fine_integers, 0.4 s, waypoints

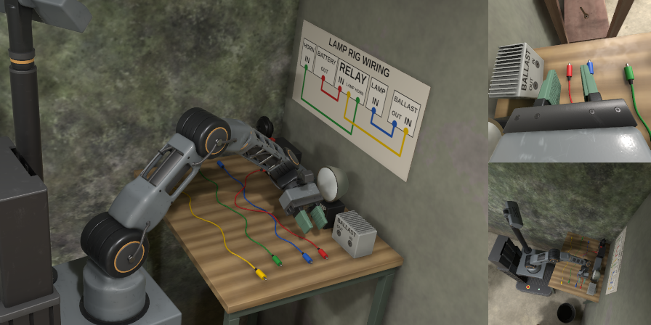R 573 -87 73, -5 -86 -50, -100 6 -1, 36. Base. Camera -417 -1026 951, 55 69 -47, 81 -57 10
57328,-8706,7269,15239,-16328,8927,3622,0,0,0

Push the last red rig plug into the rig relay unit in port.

57672,-12007,4485,14054,-16939,8201,3622,-8,0,0
